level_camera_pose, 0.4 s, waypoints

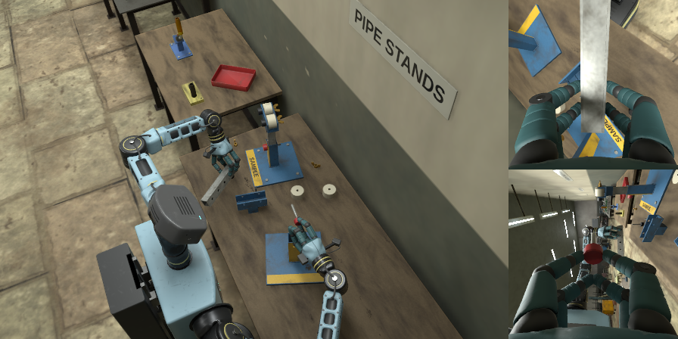R 23 1299 827, -49 -5 87, -4 100 4, 21, tips 18 -19 131, 19 19 131, -19 5 126, -19 -5 126. L -220 1434 1182, 20 90 -38, -81 37 46, 26, tips 19 21 130, 19 -21 131, -19 -21 131, -19 21 131. Base. Camera 2375, -6 77 63, 100 8 0
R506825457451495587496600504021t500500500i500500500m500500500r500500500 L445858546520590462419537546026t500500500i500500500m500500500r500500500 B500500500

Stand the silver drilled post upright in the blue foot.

R504838446458497591497600502007t500529486i501456467m500473481r500527480 L464842526526578443469563571011t500478490i500535481m500535481r500466482
